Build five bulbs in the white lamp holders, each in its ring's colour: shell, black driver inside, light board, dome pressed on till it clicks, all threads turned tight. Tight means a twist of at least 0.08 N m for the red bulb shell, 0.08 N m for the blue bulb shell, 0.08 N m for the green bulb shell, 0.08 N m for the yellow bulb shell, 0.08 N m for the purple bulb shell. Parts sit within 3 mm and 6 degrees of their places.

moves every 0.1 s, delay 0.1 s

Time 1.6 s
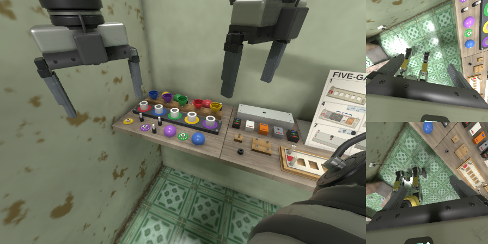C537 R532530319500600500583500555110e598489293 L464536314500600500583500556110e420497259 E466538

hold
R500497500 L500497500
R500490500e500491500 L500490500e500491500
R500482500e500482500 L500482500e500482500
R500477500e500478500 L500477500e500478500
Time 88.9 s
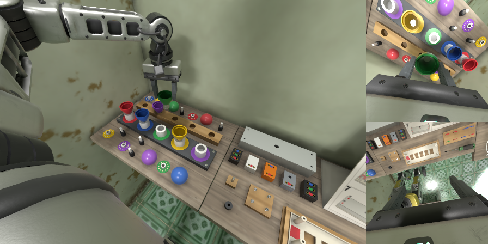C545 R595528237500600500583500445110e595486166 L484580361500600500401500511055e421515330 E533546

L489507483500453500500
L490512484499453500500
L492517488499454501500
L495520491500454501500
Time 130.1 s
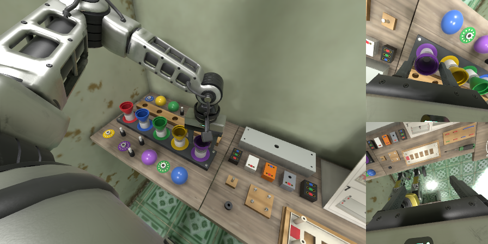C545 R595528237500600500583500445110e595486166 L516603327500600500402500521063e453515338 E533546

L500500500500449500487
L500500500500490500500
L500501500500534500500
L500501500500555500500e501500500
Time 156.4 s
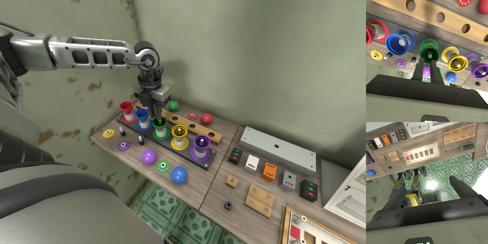C545 R595528237500600500583500445110e595486166 L475593350499600498589500454017e410526325 E533546

L468517483493505503500
L469523485493506504500
L476525488495505504500
L484522492496504503500
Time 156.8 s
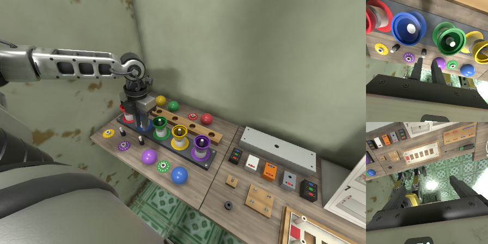C545 R595528237500600500583500445110e595486166 L462601343493599489585500448023e403529318 E533546

L492516496497503502500
L497511499
hold
hold
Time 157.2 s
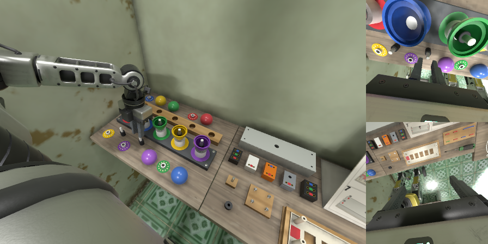C545 R595528237500600500583500445110e595486166 L458607341490599486583500445023e403530318 E533546

hold
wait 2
L500506499
L500512499
L500514500
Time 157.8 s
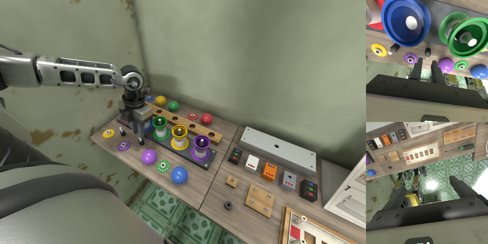C545 R595528237500600500583500445110e595486166 L458608341491599486583500445023e403530318 E533546

L500512500
L500508500
L500505500
hold
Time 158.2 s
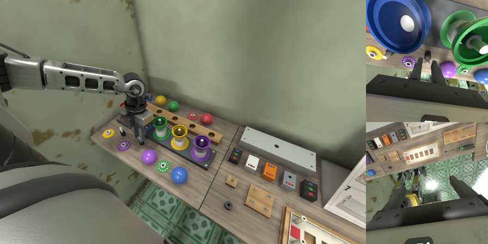C545 R595528237500600500583500445110e595486166 L458613341490599486583500445023e404531319 E533546

L500501500
L500500500499500500485
hold
L500500500500500500500
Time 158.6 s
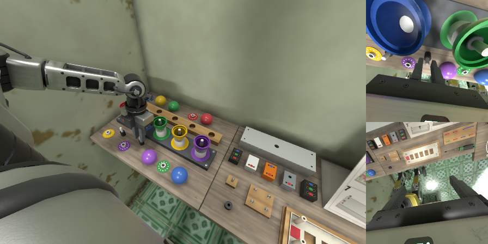C545 R595528237500600500583500445110e595486166 L458614341491598485583500445009e404531320 E533546

hold
L500500500500500500497
hold
hold
L500490500
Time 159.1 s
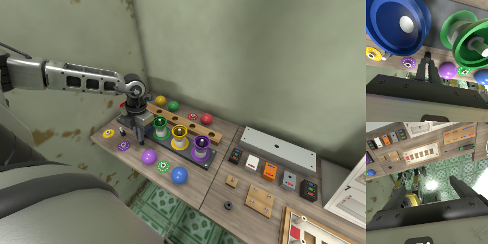C545 R595528237500600500583500445110e595486166 L458614341490598485583500445008e404531320 E533546

L500479500
L500466501
L500457504
Re500500500 L500455512e499491499
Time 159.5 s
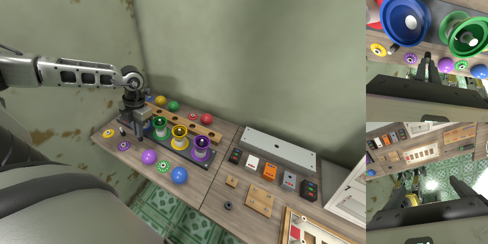C545 R595528237500600500583500445110e595486166 L458605341491598485583500445008e402530318 E533546

L500459522
L501469532
L501481537
L500494535
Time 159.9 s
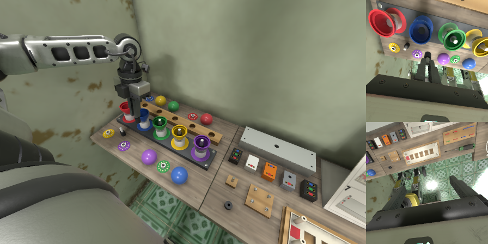C545 R595528237500600500583500445110e595486166 L459588350491598485583500445008e404527319 E533546

L500504527
L500509516
L500509507
L500506502
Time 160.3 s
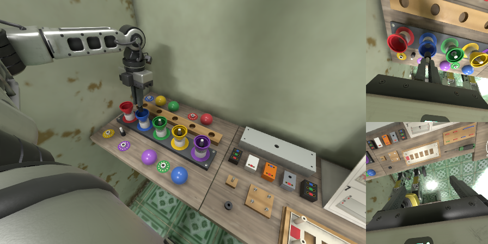C545 R595528237500600500583500445110e595486166 L459588362491598485583499445008e410525324 E533546

hold
hold
hold
hold
L500506500
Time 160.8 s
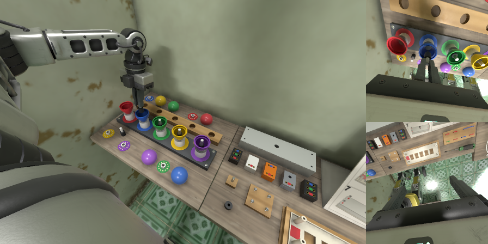C545 R595528237500600500583500445110e595486166 L459589363490598485583500445008e410526324 E533546

L500513500
L500518500
L500519500
L500517500
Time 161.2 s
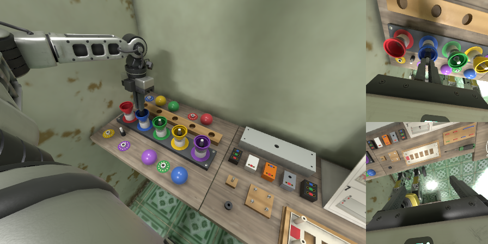C545 R595528237500600500583500445110e595486166 L459594363490598485583500445008e410527324 E533546

L500513500
L500509500
L500506500
hold
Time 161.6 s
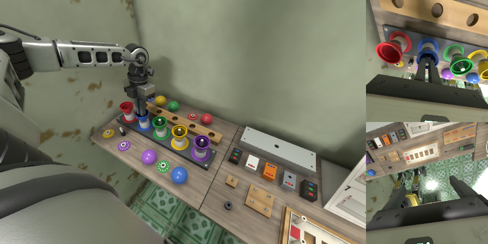C545 R595528237500600500583500445110e595486166 L459600363490598485583500445008e411528325 E533546

hold
hold
L500500500
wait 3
L500500500500500500508
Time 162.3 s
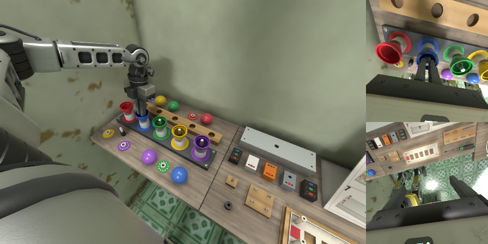C545 R595528237500600500583500445110e595486166 L459600363490598485583500445008e411528325 E533546

hold
hold
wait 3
L500492500
L498484500
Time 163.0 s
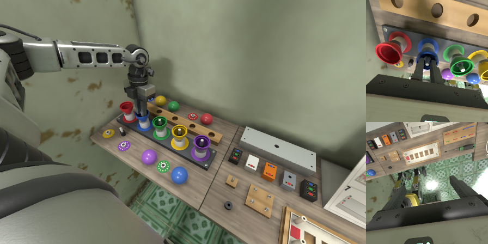C545 R595528237500600500583500445110e595486166 L459600362490598485583500445016e411528325 E533546

L494480498501498499500
L488483494503496498500
L477495490504493498500
L468508486505491497506
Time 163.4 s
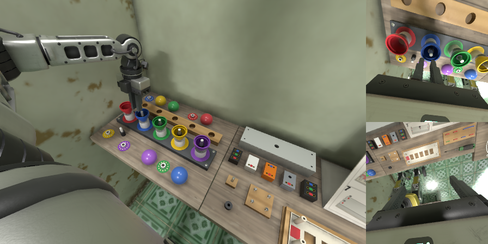C545 R595528237500600500583500445110e595486166 L455593361493599488586500448016e407527322 E533546

L465519485506490497500
L467524486506489497500
L474524489505491498500
L483522492504493499500
